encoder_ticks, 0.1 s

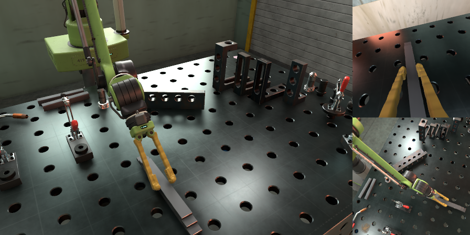R joints 7 55 139 9 41 -11, 1045 -101 884, 75 1 -66, 0 -100 -1, 30. Torso joints 303. Camera 1487 -322 1419, -71 42 -56, 52 86 -1
2130,2679,3629,2148,2517,1920,30,303

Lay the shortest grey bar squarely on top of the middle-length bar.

2130,2680,3629,2148,2517,1921,56,303
